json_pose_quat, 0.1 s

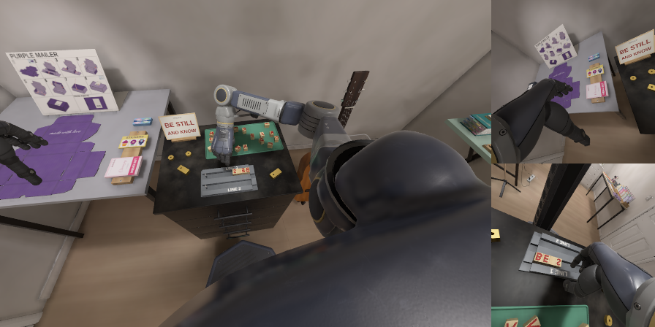R 452 -170 899, 0 0 -100, -76 65 0, 17, tips 15 24 124, 16 69 125, 6 43 74, -10 40 66, -22 39 59. L 511 264 1141, 0 0 -100, -100 0 0, 96, tips 15 12 123, 21 -106 124, 4 -106 125, -13 -107 122, -28 -104 102. Base. Head -31 57. Camera 94 -35 1447, 47 -28 -84, -51 -86 0
{"right": {"position": [0.452, -0.170, 0.899], "rotation": [0.003, 0.420, -0.907, 0.001], "gripper": 0.017, "thumb": [0.015, 0.024, 0.124], "index": [0.016, 0.069, 0.125], "middle": [0.006, 0.043, 0.074], "ring": [-0.010, 0.040, 0.066], "little": [-0.022, 0.039, 0.059]}, "left": {"position": [0.511, 0.264, 1.141], "rotation": [0.001, 0.707, -0.707, -0.001], "gripper": 0.096, "thumb": [0.015, 0.012, 0.123], "index": [0.021, -0.106, 0.124], "middle": [0.004, -0.106, 0.125], "ring": [-0.013, -0.107, 0.122], "little": [-0.028, -0.104, 0.102]}, "base": [0.000, 0.000, 0.000], "head": [-0.534, 0.996]}

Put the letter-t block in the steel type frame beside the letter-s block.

{"right": {"position": [0.495, -0.168, 0.898], "rotation": [-0.001, 0.266, -0.964, -0.001], "index": [0.015, 0.068, 0.125], "little": [-0.021, 0.039, 0.059]}}
